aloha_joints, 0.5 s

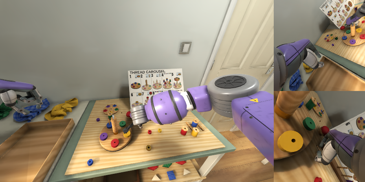R joints 128 25 -120 99 -137 63 -109, 596 -84 7, 11 -33 -94, 95 31 1, 7, tips 17 31 106, 18 63 107, 6 43 74, -10 40 66. L joints 141 75 -92 97 102 -68 -8, 535 345 233, 0 0 -100, -87 50 0, 10, tips 15 -29 125, 15 -64 125, 6 -44 74, -10 -40 66. Torso joints 333. Base. Head -8 29. Camera 202 -13 460, 87 -13 -48, -15 -99 0
[2.461, 1.316, -1.602, 1.686, 1.773, -1.195, -0.143, 0.10, 0.015, -0.029, 0.125, 0.015, -0.064, 0.125, 0.006, -0.044, 0.074, -0.010, -0.040, 0.066, 2.234, 0.433, -2.091, 1.729, -2.390, 1.095, -1.901, 0.07, 0.017, 0.031, 0.106, 0.018, 0.063, 0.107, 0.006, 0.043, 0.074, -0.010, 0.040, 0.066, 0.333, 0.000, 0.000, 0.000, -0.148, 0.500]

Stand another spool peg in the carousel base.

[2.461, 1.315, -1.602, 1.685, 1.773, -1.195, -0.143, 0.11, 0.015, -0.029, 0.125, 0.015, -0.065, 0.125, 0.006, -0.044, 0.074, -0.010, -0.040, 0.066, 2.231, 0.432, -2.093, 1.726, -2.390, 1.093, -1.901, 0.00, 0.017, 0.036, 0.106, 0.018, 0.057, 0.108, 0.006, 0.043, 0.074, -0.010, 0.041, 0.066, 0.333, 0.000, 0.000, 0.000, -0.148, 0.500]
